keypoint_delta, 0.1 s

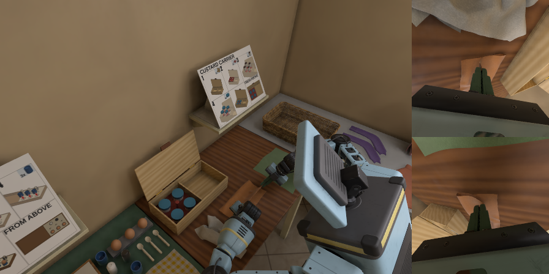R 311 1091 892, -58 81 -3, 67 45 -59, 2. L 149 1090 704, -15 85 50, -67 -46 59, 2. Base. Camera 1141, 0 65 76, 100 0 0

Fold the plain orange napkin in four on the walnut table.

R502503498502502498496498504 L502503499502502496496498502
